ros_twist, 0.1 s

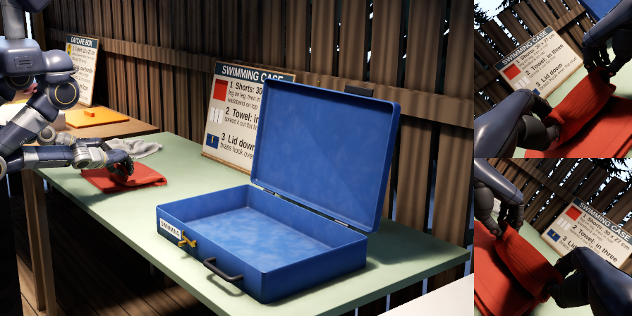R 325 -87 67, 49 19 -85, 79 31 53, 0, tips 17 46 122, 22 61 127, 5 55 125, -13 50 121, -28 52 110. L 328 58 68, 49 -20 -85, -78 33 -53, 1, tips 17 -45 122, 21 -62 126, 4 -59 126, -13 -54 122, -28 -54 110. Base. Camera -535 -1988 716, 56 78 -28, 81 -58 -1

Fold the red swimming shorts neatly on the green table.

right_twist: {linear: {x: -0.032, y: 0.003, z: -0.030}, angular: {x: 0.01, y: -0.06, z: 0.00}}
right_gripper: {position: 0.000}
right_thumb: {thumb_x: 0.000, thumb_y: 0.000, thumb_z: 0.000}
right_index: {index_x: 0.000, index_y: 0.000, index_z: 0.000}
right_middle: {middle_x: 0.000, middle_y: 0.000, middle_z: 0.000}
right_ring: {ring_x: 0.000, ring_y: 0.000, ring_z: 0.000}
right_little: {little_x: 0.000, little_y: 0.000, little_z: 0.000}
left_twist: {linear: {x: -0.029, y: 0.006, z: -0.024}, angular: {x: 0.00, y: 0.00, z: 0.00}}
left_gripper: {position: 0.000}
left_thumb: {thumb_x: 0.000, thumb_y: 0.000, thumb_z: 0.000}
left_index: {index_x: 0.000, index_y: 0.000, index_z: 0.000}
left_middle: {middle_x: 0.000, middle_y: 0.000, middle_z: 0.000}
left_ring: {ring_x: 0.000, ring_y: 0.000, ring_z: 0.000}
left_little: {little_x: 0.000, little_y: 0.000, little_z: 0.000}
cmd_vel: {linear: {x: 0.000, y: 0.000}, angular: {z: 0.00}}
